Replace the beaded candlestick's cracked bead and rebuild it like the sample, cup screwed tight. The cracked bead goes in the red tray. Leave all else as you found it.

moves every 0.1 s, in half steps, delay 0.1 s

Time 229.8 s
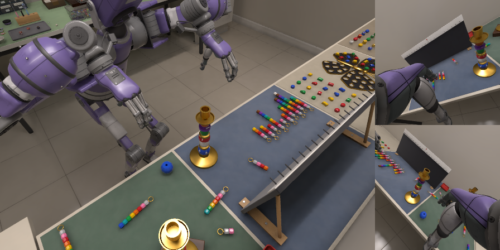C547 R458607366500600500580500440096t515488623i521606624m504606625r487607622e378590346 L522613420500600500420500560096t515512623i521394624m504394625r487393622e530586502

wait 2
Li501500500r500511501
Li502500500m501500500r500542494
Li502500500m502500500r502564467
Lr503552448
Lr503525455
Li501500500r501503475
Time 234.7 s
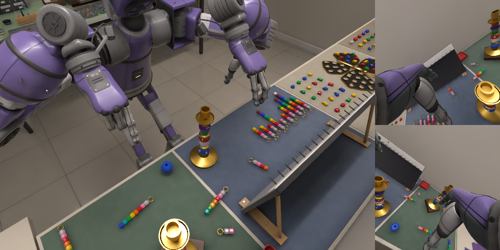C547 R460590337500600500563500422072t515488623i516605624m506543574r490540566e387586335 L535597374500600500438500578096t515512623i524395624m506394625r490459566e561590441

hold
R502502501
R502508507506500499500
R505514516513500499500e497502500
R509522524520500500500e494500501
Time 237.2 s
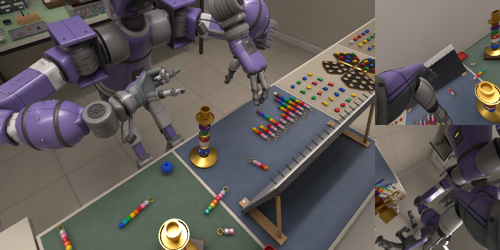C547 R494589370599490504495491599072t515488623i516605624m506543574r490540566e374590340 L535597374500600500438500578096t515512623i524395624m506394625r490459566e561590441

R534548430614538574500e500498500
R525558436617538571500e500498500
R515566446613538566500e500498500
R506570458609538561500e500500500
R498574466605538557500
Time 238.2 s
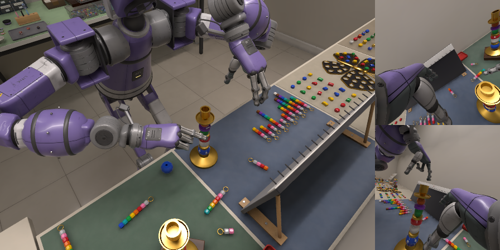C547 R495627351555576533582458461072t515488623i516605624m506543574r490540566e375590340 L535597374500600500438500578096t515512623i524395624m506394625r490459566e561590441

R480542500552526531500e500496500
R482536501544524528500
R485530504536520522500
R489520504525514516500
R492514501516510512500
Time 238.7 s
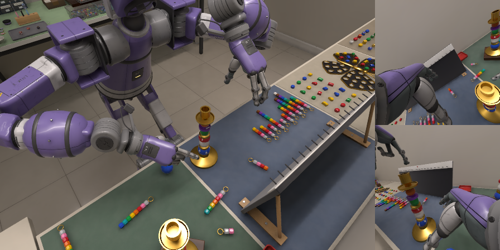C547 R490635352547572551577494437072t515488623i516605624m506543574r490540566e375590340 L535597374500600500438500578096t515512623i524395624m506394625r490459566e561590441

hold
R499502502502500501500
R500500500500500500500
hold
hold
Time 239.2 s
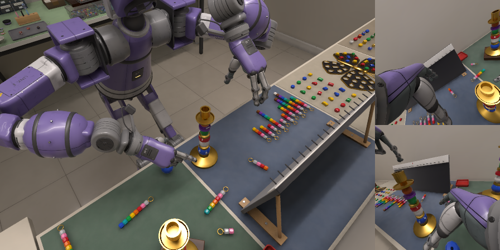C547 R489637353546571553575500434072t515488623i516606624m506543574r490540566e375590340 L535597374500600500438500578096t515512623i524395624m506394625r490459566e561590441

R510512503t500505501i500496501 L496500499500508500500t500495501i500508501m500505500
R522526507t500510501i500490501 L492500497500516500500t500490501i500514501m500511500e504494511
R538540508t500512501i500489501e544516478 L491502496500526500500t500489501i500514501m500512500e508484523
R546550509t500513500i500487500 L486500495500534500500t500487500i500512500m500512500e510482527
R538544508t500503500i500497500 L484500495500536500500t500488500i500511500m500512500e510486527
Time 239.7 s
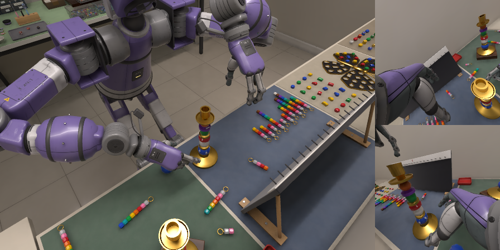C547 R496644354546571553576500434053t515501624i516593625m506543574r490540566e383593336 L533597373500600500453500588076t515500624i524410626m506407625r490459566e562587445

R526530505t500513501i500486501m500500499r500500499 L484500495499536502500t500487500i500511500m500512500e506496519
R512514501t500504500i500496500m501500500r500500501 L484500495499538502500t500487500i500511500m500512500
Rt500513500i500488500m500500499r500500499 L483500493500538500500t500490500i500505500m500510500
R500500500t501526496i501476496m500500497r500500497 L483500493500536500500t500497500i500504500m500505500
R500500500t500498500i500503500m500500501r501500500 L482500494500536500500t500498500m500503500
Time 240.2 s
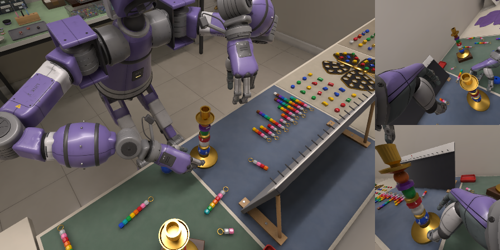C547 R500649355546571553575500434028t515517624i516576625m506544573r490540565e387597335 L529597372500600500485500599045t515484624i524423626m506423625r490459566e563588447

Rr500500501 L484502495500538500500i500503500
Ri499516501m500500502 L484502495500538500500t500490499i499506499m500505499r500500498
L485500494499536502500t500499500i500501500m500501500r500501500
L485500494500536500500i500498500
L483502493500538500500t500503500r500500501
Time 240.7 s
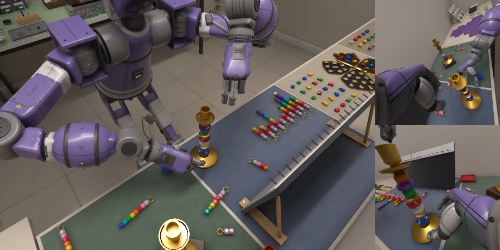C547 R500649355546571553575500434042t515508625i515586625m506543574r490540566e387597335 L524597370501600500520500598039t515480624i524427625m506426625r490460566e562591446

L482502494500538500500
L482500494502538501500
L484500495502536501500
L484502495500538500500
L485502494500538500500
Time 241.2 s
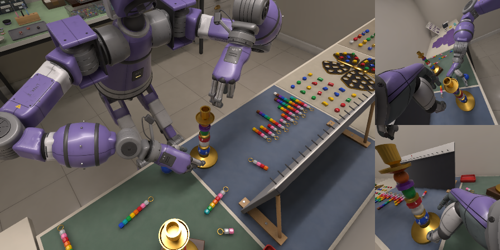C547 R500649355546571553575500434042t515507625i515586625m506543574r490540566e387597335 L520598369500600500553500585041t515481624i524425625m506425625r490460566e561593441

L483500493500536500500
L482500494500536500500
L484500495500536500500
L484500495500538500500
L485500494500538500500
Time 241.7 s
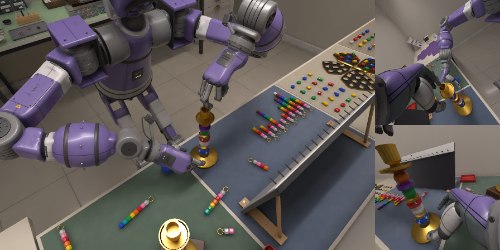C547 R500649355546571553575500434042t515507625i515586625m506543574r490540566e387597335 L515598367500600500579500562041t515481624i524425625m506425625r490460566e557594433

L483502493500538500500
L482502494500536500500
L482500494500538500500e483492473
L484500495500536500500
L485500494500534500500
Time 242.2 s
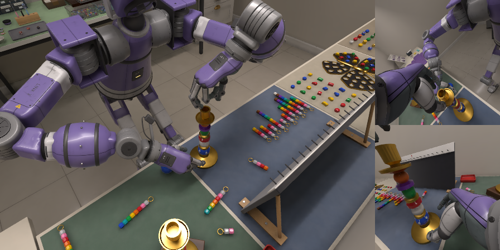C547 R500648355546571553575500434042t515507625i515586625m506543574r490540566e387597335 L511598366500600500594500534041t515481624i524425625m506425625r490460566e554593427

L488502496500528500500
L491500498500520500500e492488487
L496500499500510500500e503482502
Le505482504
hold
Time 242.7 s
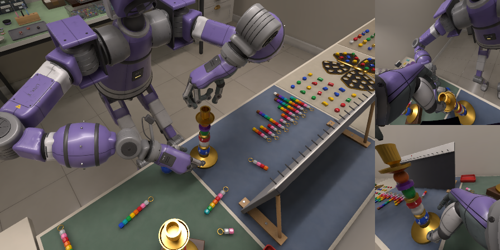C547 R500649355546571553575500434042t515507625i515586625m506543574r490540566e387597335 L509598365500600500599500516041t515481624i524425625m506425625r490460566e551591423

hold
hold
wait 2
R508510509 L501512498
R517522517 L501526498
R523530522 L503532500
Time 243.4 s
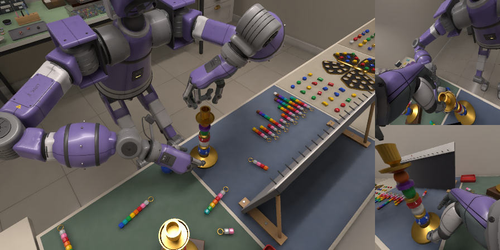C547 R501650356546571553575500434042t515507625i515586625m506543574r490540566e389599335 L509600365500600500599500516041t515481624i524425625m506425625r490460566e551592423

R525534526 L503530500
R522530521 L501528498
R512522511 L500524500
R504518505 L500516500
R500514500 L500504500
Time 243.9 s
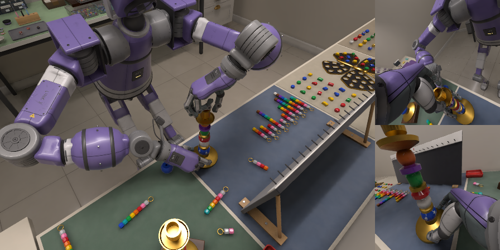C547 R506657361546571553575500434042t515507625i515586625m506543574r490540566e394607335 L509607365500600500599500516041t515481624i524425625m506425625r490460566e552596425

R498510499
hold
hold
R499506502t499501499 L501500498500498500500t500497500i500503500m500503500
R499504502t498501499i498501500 L501498498500496500500t500495500i500505500m500505500
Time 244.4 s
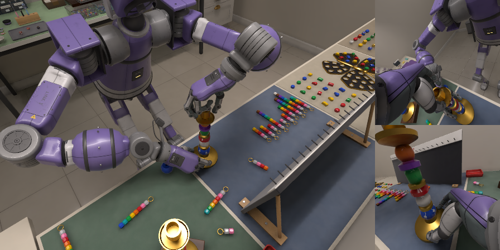C547 R506658361547571553575499434042t516508625i516586625m506543574r490540566e393607335 L509607364500600500599500517041t515481624i524425625m506425625r490460566e552596425

R500504500 L503498500500494500500i500505500
Lt500496500i500505500m500505500
L500500500500496500500t500497500i500505500m500505500
L500500500500496500500t500497500i500505500m500505500
Rt499500501 L500500500500494500500t500497500i500505500m501505500
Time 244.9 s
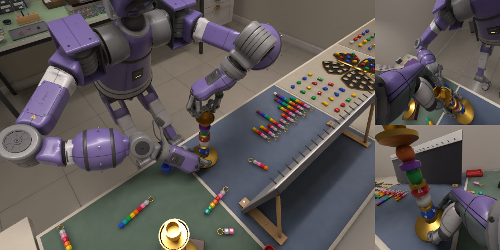C547 R506658361547571553575499434042t515508624i515586625m506543574r490540566e393607335 L509607365500600500598500521026t515475624i524433626m506434625r490460566e553596426

L500502500500494500500t500497500i500505500m501505500
Lt500501500i500506500m500500499
Ri498500500 L501500498500494500500t500496499i500503499m500503498
Ri499499500 L503500500500488500500t501485496i499507498m499508497r500500498
Rt500504500i500494500m500500499r500500499 L502502501500480500500t502474492i498511496m499513496r500500497
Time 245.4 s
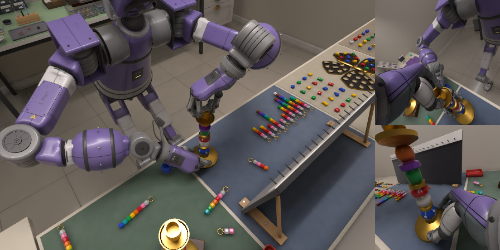C547 R506658361547571553576499434042t515508625i515586626m506543574r490540566e394607335 L509607364500600500596500527022t515474624i524437626m506435625r490460566e553596427

Rt501509500i501489500m500500497r500500497 L502500501500474500500t502480494i498509496m499510496
Rt501513499i501486499 L501500498500468500500t503479493i498510496m500511495r500500497
Rm500500497r500500497 L501500498500466500500m500512495r500500497
Rt499511499i500488499m500500497r500500497 L500500500500466500500t503479493
Rt499506500i500493500m500500497 L500500500500466500500t503477492i498512496r500500497e513492522
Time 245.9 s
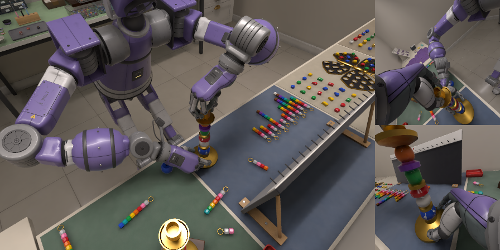C547 R506658361547571553575499434037t517511625i516583625m506543571r490540562e394607335 L509607365500600500586500550020t515472624i524437625m506436625r490460561e556597431

Rt498503500i499496500m500500497r500500497 L500500500500464500500t504477492m500513495
Rt498502500i499498500m500500497r500501498 L503500500500458500500t504476492r500499497
Rt498500500i499499500 L500500500502454501500i497512496
Rm500500501r500501501 L500500500500446500500t504475491m499514494r500499498
Rt498499500i499500500r500500502 L502500501500438500500
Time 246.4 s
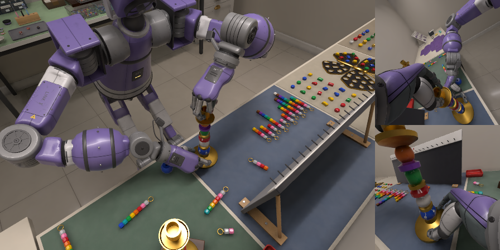C547 R506657361547571553575499434037t517512625i516583625m506544567r490541559e393607335 L509607364500600500557500582020t514472624i524438625m507435625r490459557e559594437

Rt498498500m500500503r500500503 L502500501500432500500i498513496r499499499
Ri499501500m500500503r500499503 L502500501500426500500
Rm500500503 L502500501500412500500
Rr500500502 L500500500502400501500
Rm500500502 L500500500502392501500e476442452
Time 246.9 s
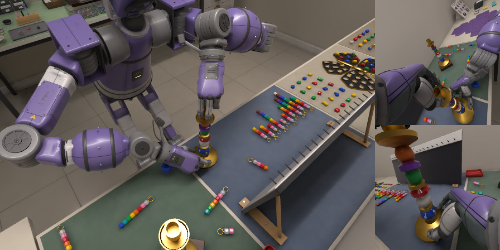C547 R506658361547571553575499434037t517511625i516583626m506543571r490541563e393607335 L509607364500600500485500599020t515471624i525437625m506435625r489458556e558588434

Rr500500501 L499500502500390500500e465406450
Rt498498500 L499500502501390498500e451378452
Ri499502500 L499500502503390500500e436370455
Rr500500501 L499500502503392500500t505475491i497514495r500499499e424380459
L500500503503390500500e408388462
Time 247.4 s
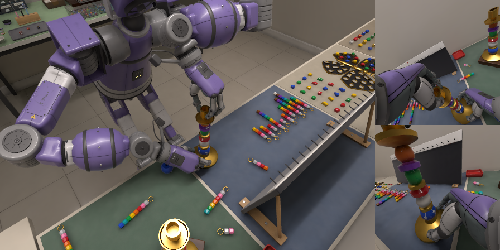C547 R506658361547571553575499434038t516510625i516583626m506543572r490541564e393607335 L509607364499600499409500541020t515471624i525437625m506435625r489457556e545560423

L500500503503390500500e408414462
L499500502501394498500e420452461
L499500502501406498500e438476467
Rm500500501 L499500502502422501500e451484476
L499500502502456501500
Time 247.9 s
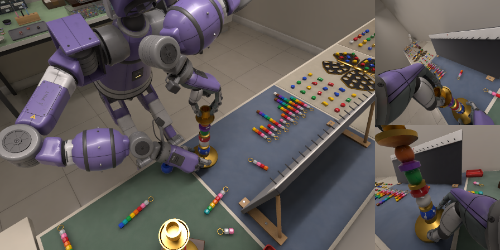C547 R506658361547571553575499434039t516509625i516583626m506543572r490541565e394607335 L509607364500600500411500454020t517472624i525437625m506436625r489457555e526546414

L499500502500484500500
hold
hold
L498500499502506501500t501481494i497511496m500509496
L500500497502510501500t500493498i499504499m500503499
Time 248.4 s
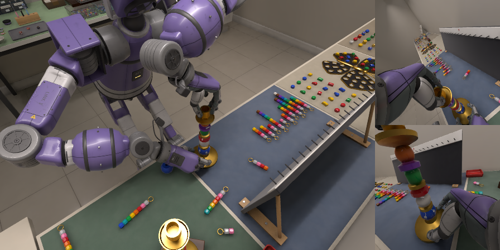C547 R506658361547571553575499434039t516509625i516583626m506543573r490541565e393607335 L509607364500600500414500448020t517472624i524437625m506436625r489457555e525546413

L498500499500510500500t500501500i500499500m500499500
L500500500500516500500t500501500
L500502500500542500500t500502500i500499500m500499500
L500502500499572502500t500502500i500498500m500498500e529486531
L500500500499594502500t499505500i500494500m500495500r500501502
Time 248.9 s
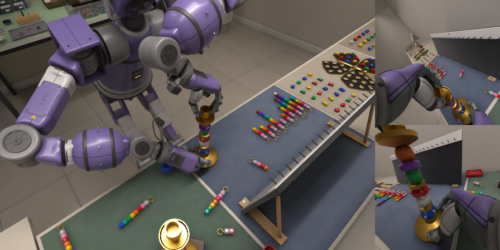C547 R506658361547571553575499434039t516509625i516583626m506543573r490541565e393607335 L509607364500600500405500470025t518474624i525434626m506434625r489457555e526546415

L500498500500604500500t498504501i500494500m500495500r500501505
L501500498500608500500t498502501i499496500
L500500500500610500500t498500500r500501505e580534564
L500500500500610500500r501501505
L501500498500606500500r501501505
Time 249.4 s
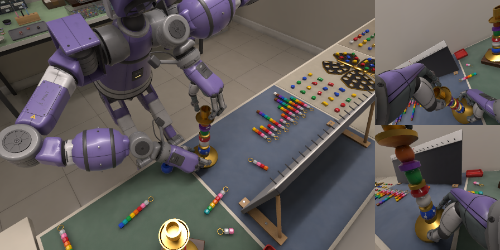C547 R506658361547571553575499434039t516509625i516584626m506543573r490541565e393607335 L509607364500600500428500569034t515478624i524429626m506429625r490459562e546550433

L501500498502608501500r500501504
L502502501502608501500r500501502e555552568
L503502500499608502500
L503500500499604502500
L501502498500600503500
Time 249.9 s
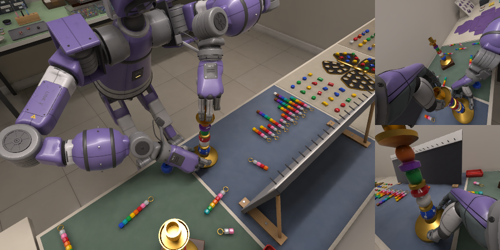C547 R506658361547571553575499434039t516509625i516584626m506543573r490541565e393607335 L509607365501600500518500598034t515478624i524429626m506429625r490460566e559564448

L501502498502600501500e513570482
L502500497502600501500
L501502498502608501500
L501502498500604500500
L500502500500594500500
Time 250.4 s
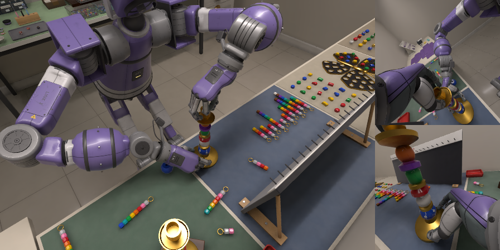C547 R506658361547571553575499434039t516509625i516584626m506543573r490541565e393607335 L509607364500600501586500551034t515478624i524429626m506429625r490460566e560577441

L498500499500564500500
L500500497500526500500e488498479
L500500500498506499500
hold
hold
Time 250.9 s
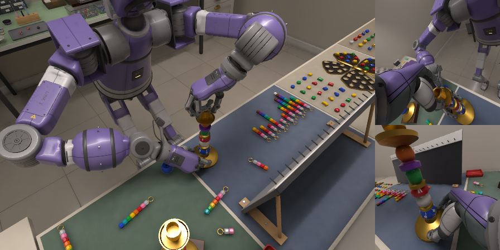C547 R506658361547571553575499434040t516509625i516584626m506543573r490541565e394607335 L509607364500600500599500516034t515478624i524429626m506429625r490460566e556580431

L501502498500496500500i500503500m500501500
L503502500500492500500t500496500i500506500m500505500
L503502500501490498500i500506500
L500500500500490500500t500496500i500507499m500505500
L498500499500490500500t500496500i500507499m500505500
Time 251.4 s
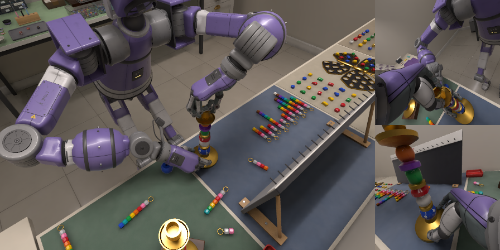C547 R506658361547571553575499434040t516509625i516584626m506543573r490541565e393607335 L509607364500600500598500521026t515475624i524434626m506433625r490460566e556580432

L500500500500486500500t500501500i500506500m500505500
L501500498500460500500i500499500m500505500
L501500498500432500500t501496499i499501499m500501499e522480551
L502500501500410500500t501490498i499502498m500502498r500500498
L502500501500396500500t502486497i499506498m500504497r500500497
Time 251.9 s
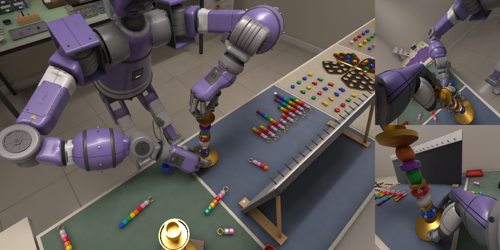C547 R506658361547571553575499434040t516509625i516584626m506543573r490541565e394607335 L509607364501600500583499556024t515475624i524437625m507436626r490460566e559578438

L500500500499392502500
L500498500499394502500t502489498i499507499m499506498r500500497e494440525
L500498500499396502500r500500497
L500500500500396500500i499507498
L500500500500392500500r500500497
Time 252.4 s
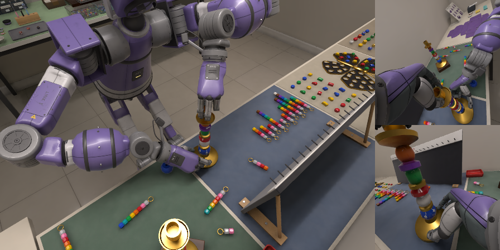C547 R506658361547571553576499434040t516509625i516584626m506543573r490541565e394607335 L509607364499600501502499600022t514473624i524437626m506435625r490460561e560565447

L500500500500390497500e449440438
L500500500500390497500
L498500499501390498500r500499498e431452425
L500500500501388498500
L500500500501390498500
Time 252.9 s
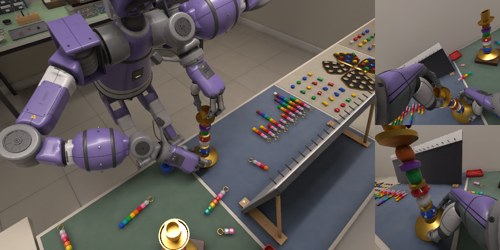C547 R506658361547571553576499434040t516509625i516584626m506543573r490541565e394607335 L509607364499600500417499556022t514473624i524437625m506435625r490459558e547552431

L499500502501388498500r500499499e430488433
L499500502501392498500e426476448
L497500500501398498500e432480457
L497500500501410498500r500499499e442484467
L497500500501442498500
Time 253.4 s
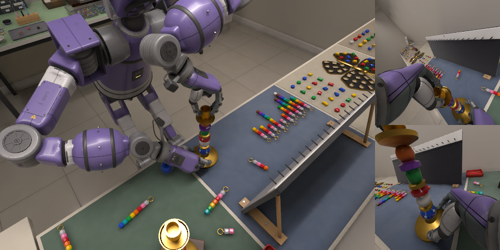C547 R506658361547571553576499434040t516509625i516584626m506543573r490541565e394607335 L509607364500600499407500464021t515472624i524437625m506436625r490458557e529547416

hold
L498500499502496501500
hold
L497500500
Lt501492498m500505498
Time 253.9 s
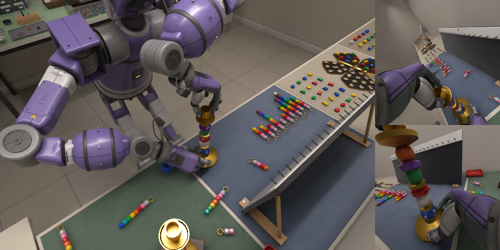C547 R506658361547571553575499434040t515509625i516584626m506543573r490541565e393607335 L509607364500600500415500448021t515472624i524436625m506436625r490457556e525546413

L500500500500506500500t500497499i499503499m500502499
L500500500500512500500t500501500i500499500m500499500
L500500500500538500500t500501500e510486517
L500500500500570500500t500501500i500498500m500498500
L500500500500592500500t500502500i500498500m500497500
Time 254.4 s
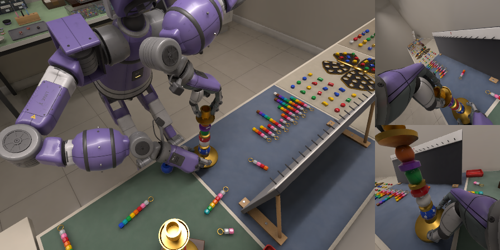C547 R506658361547571553576499434040t516509625i516584626m506543573r490541565e394607335 L509607364500600500403500474025t515474624i524434626m506434625r490457556e527544417

L500500500500602500500t500505500i500495500m500495500
L500500500500608500500i500495500r500502505e564502562
L500500500502610501500t500502500r500501505e580530564
L500500500502608501500r500501505
L501500498500606500500r500501505
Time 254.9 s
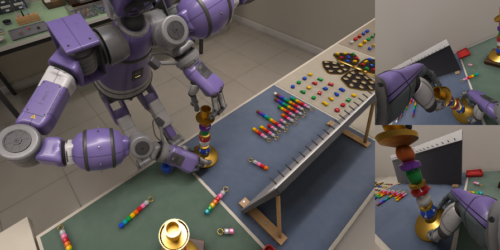C547 R506658361547571553575499434040t515509625i516584626m506543573r490541565e393607335 L509607364500600501424500565034t515478624i524429626m506429625r490458561e545549432

L502500501499610502500r500501505
L502500501500608503500i499500500e558554570
L503500500500608500500
L501500498500604500500
L501502498502602501500
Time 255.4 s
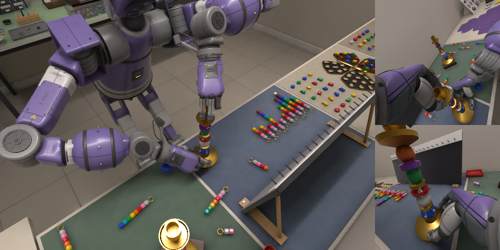C547 R506658361547571553575499434040t515509625i516584626m506543573r490541565e393607335 L509606365501600500504500600034t515478624i523429626m506429625r490460566e557560446

L502502497500600503500e516568489
L502502497500600503500
L501502498500606500500
L500500500500604500500
L500502500500598500500
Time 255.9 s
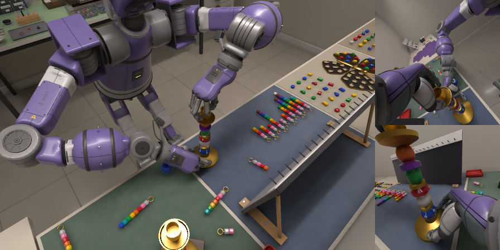C547 R506658361547571553575499434040t515509625i516584626m506543573r490541565e393607335 L509606365500600500588500547034t515478624i523429626m506429625r490459566e559578438

L498502499500572500500
L498500499500536500500
hold
hold
L501502498
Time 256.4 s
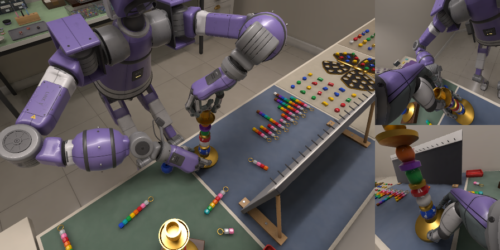C547 R506658361547571553575499434040t515509625i516585626m506543573r490541565e393607335 L509606365499600500599500516034t515478624i523429626m506429625r490459566e556580431

L501502498498498499500t500495500i500506500m501505500
L501502498498494499500
L500500500500490500500i500506500m500505500
L500500500500490500500t500501500i500506500m500505500e504494508
L500500500500490500500i500506500m500505500e504494508
L500500500500490500500t500501500i500506500m500505500e504496508
